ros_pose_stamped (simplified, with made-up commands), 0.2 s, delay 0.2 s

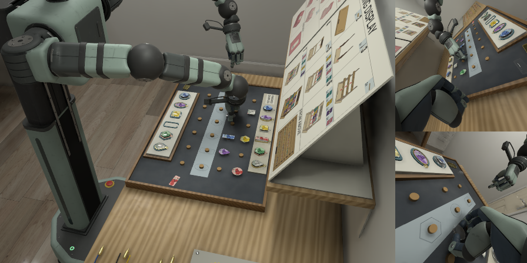R 537 82 19, 1 -3 -100, -20 98 -3, 9, tips 14 24 90, 15 54 92, 5 38 54, -8 35 48. L 498 310 81, 1 0 -100, -52 86 0, 0, tips 18 -37 68, 15 -40 104, 5 -37 63, -8 -34 56. Base. Camera 705 -895 805, -21 73 -65, 97 26 -3
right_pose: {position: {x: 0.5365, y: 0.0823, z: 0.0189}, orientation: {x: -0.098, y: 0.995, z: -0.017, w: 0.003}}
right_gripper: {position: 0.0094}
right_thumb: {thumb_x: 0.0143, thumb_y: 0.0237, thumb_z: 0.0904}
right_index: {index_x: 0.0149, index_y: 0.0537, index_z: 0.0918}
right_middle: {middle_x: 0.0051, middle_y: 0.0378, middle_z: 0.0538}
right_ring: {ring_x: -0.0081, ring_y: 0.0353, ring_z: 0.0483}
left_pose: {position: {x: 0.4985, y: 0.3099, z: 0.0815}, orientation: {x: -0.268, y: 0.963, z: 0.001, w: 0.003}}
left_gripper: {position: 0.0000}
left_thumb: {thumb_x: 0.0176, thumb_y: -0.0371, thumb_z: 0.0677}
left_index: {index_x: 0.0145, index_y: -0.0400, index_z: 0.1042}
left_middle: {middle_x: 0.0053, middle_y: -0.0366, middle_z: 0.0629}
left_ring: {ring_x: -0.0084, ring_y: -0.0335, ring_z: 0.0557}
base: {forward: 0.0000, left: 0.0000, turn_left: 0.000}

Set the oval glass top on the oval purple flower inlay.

right_pose: {position: {x: 0.5319, y: 0.0823, z: 0.0403}, orientation: {x: -0.097, y: 0.995, z: -0.017, w: 0.003}}
right_gripper: {position: 0.0000}
right_thumb: {thumb_x: 0.0143, thumb_y: 0.0265, thumb_z: 0.0889}
right_index: {index_x: 0.0156, index_y: 0.0492, index_z: 0.0900}
right_middle: {middle_x: 0.0051, middle_y: 0.0374, middle_z: 0.0540}
right_ring: {ring_x: -0.0080, ring_y: 0.0346, ring_z: 0.0489}
left_pose: {position: {x: 0.4984, y: 0.3099, z: 0.0815}, orientation: {x: -0.268, y: 0.963, z: 0.001, w: 0.003}}
left_thumb: {thumb_x: 0.0179, thumb_y: -0.0375, thumb_z: 0.0680}
left_index: {index_x: 0.0144, index_y: -0.0403, index_z: 0.1046}
left_middle: {middle_x: 0.0052, middle_y: -0.0364, middle_z: 0.0632}
left_ring: {ring_x: -0.0084, ring_y: -0.0335, ring_z: 0.0559}
base: {forward: -0.0001, left: 0.0000, turn_left: 0.000}
